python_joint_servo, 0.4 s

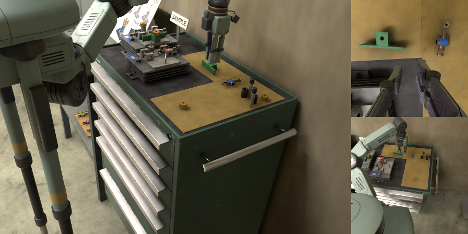R joints -35 116 77 89 63 103 -46, 706 -129 84, -2 1 -100, -24 -97 -1, 24. Torso joints 618. Base. Camera -111 -817 545, 57 60 -56, 74 -67 5
arm.servo_j([-0.608, 2.025, 1.342, 1.552, 1.102, 1.801, -0.804])
arm.gripper.move(0.024)
torso.move(0.618)
base.move(0.000, 0.000, 0.000)

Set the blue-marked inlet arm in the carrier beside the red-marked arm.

arm.servo_j([-0.358, 1.979, 1.470, 1.326, 1.190, 1.756, -0.756])
